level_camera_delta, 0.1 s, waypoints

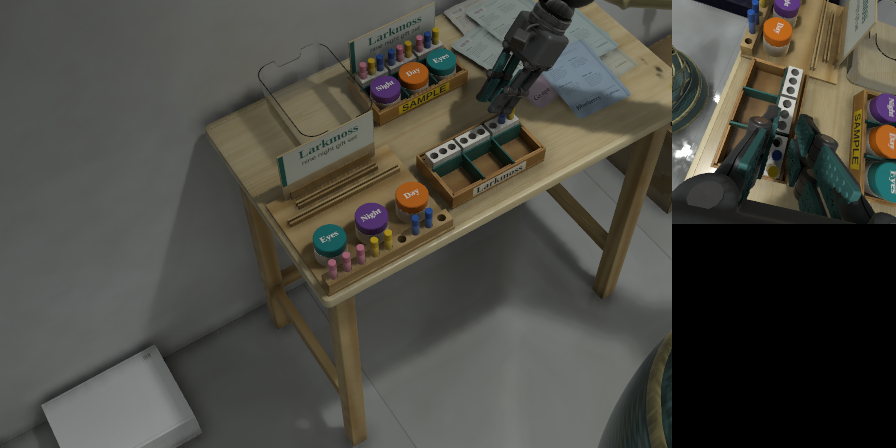R 195 1204 1105, -49 82 -29, -50 1 86, 20. Camera 1324, -5 81 58, 100 6 0

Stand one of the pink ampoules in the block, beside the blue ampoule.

R490493489500500500501
